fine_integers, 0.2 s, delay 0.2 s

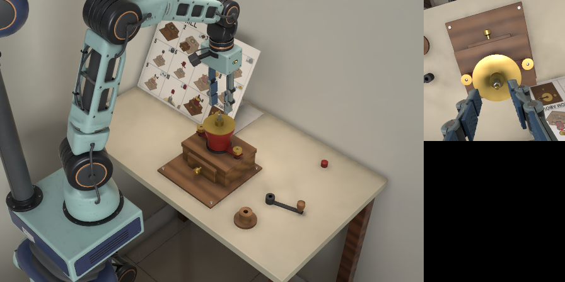R 464 -21 239, 0 0 -100, -1 100 0, 42. Base. Camera -498 -915 1240, 54 52 -66, 70 -72 0
46370,-2070,23886,-210,31400,-67,4203,0,0,0

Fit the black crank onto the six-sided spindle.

45927,-10396,22826,-316,31429,-62,4203,-1,-1,0
